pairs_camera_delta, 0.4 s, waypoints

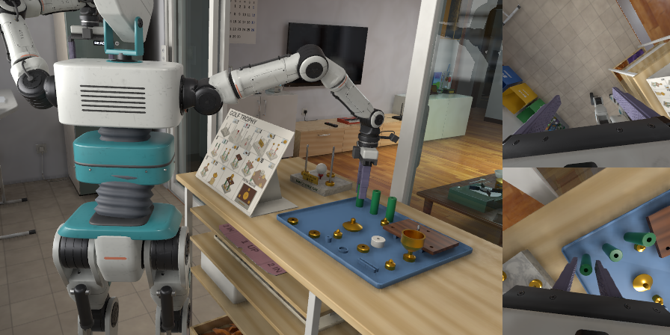R 375 84 1424, -5 95 32, -8 32 -95, 44. L -604 -366 1598, -5 95 32, 100 3 5, 128. Base. Camera 567, 5 -95 -32

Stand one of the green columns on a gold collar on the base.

R: rotation rx=+0.0 ry=+0.0 rz=-0.1 grip=-26
